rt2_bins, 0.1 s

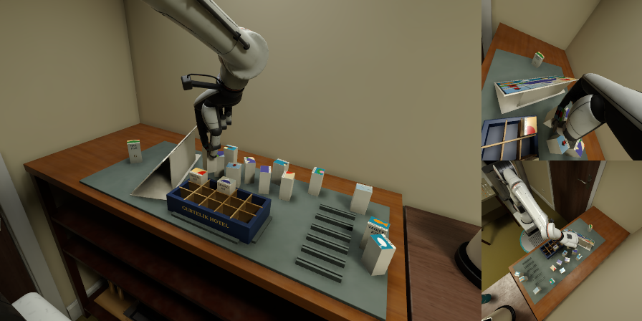R 629 103 130, 0 0 -100, 56 83 0, 17, tips 22 39 176, 21 93 178, 9 61 94, -14 58 84, -30 58 76. Base. Camera 80 -277 436, 79 40 -46, 47 -88 5

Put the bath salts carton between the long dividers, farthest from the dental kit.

0 124 122 140 128 129 104 251 128 128 128 128 128 128 128 129 126 127 129 126 128 129 126 128 128 128
